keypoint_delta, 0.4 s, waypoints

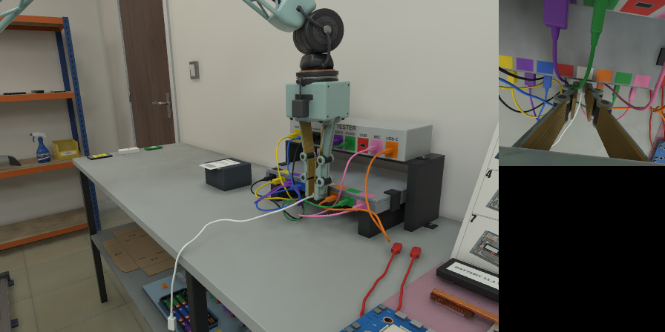R 146 252 759, 0 100 0, 59 0 -81, 15. Camera 343, -1 25 97, 100 4 0

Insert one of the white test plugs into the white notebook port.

R498500499491500512509500488
